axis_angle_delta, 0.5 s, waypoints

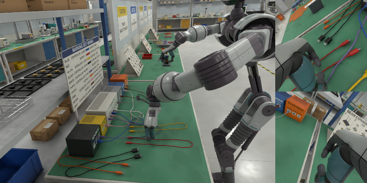R 495 -494 187, 0 0 -100, 99 -17 0, 10, tips 24 37 133, 26 80 136, 8 54 93. L 581 408 13, 1 0 -100, 0 -100 0, 7, tips 24 -39 133, 26 -79 135, 8 -54 93. Base. Camera 493 1275 675, 15 -90 -40, -99 -14 -5

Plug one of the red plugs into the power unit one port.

right position: 0.0 0.0 0.0; gripper: 1.0; thumb: 0.0 -0.1 0.0; index: 0.1 0.0 0.0; middle: 0.0 0.0 0.0
left position: 0.0 0.1 -1.5; rotation: 0.37 0.93 0.03 0.6; gripper: 0.2; thumb: 0.0 -0.6 -0.2; index: 0.1 0.7 -0.3; middle: 0.0 0.0 -0.1
